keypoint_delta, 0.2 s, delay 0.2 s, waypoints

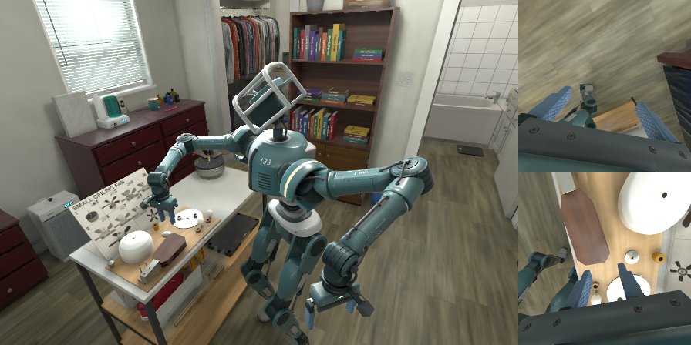R -430 753 933, 0 100 1, -93 0 38, 44. L 160 675 427, -1 100 0, -94 -1 -34, 110. Base. Camera 906, -2 49 87, 100 4 0

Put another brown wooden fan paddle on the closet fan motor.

R481510401497500496499500500 L501501500499499501500500500 B500500500
